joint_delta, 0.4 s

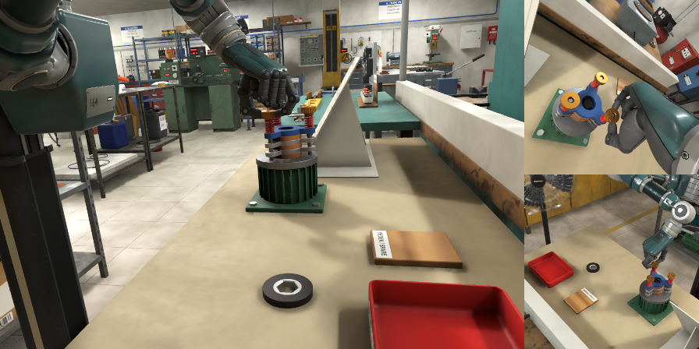R joints 116 42 -107 130 70 -90 109, 458 -93 167, -1 0 -100, 93 -37 -1, 11, tips 11 29 107, 17 66 107, 6 45 62, -10 43 55, -22 42 50. Torso joints 610. Base. Camera 482 -773 264, -6 96 -28, 100 4 -7

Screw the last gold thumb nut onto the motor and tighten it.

R500510499504493514475512t504491500i499507500m500499507r500498504l500498505 B500500500
